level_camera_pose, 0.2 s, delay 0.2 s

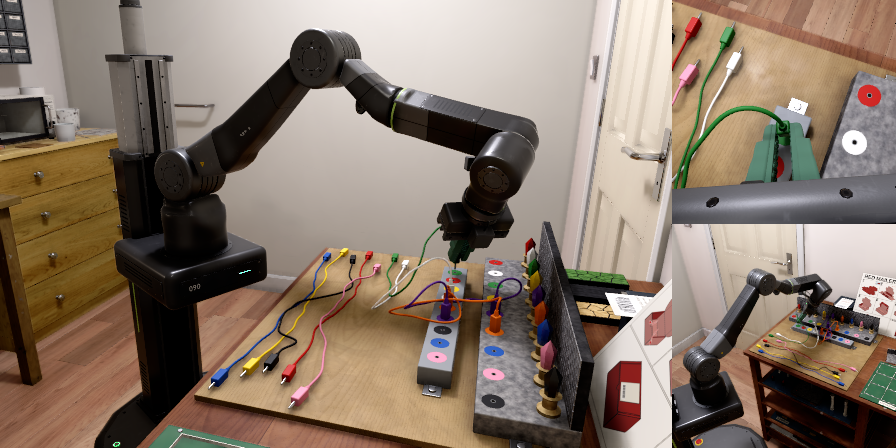R 223 329 873, -9 82 56, 99 0 16, 11. Camera 407, 0 30 95, 100 0 0
R556582468491582556599500516011

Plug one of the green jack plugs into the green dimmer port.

R556583468491582556599500516000
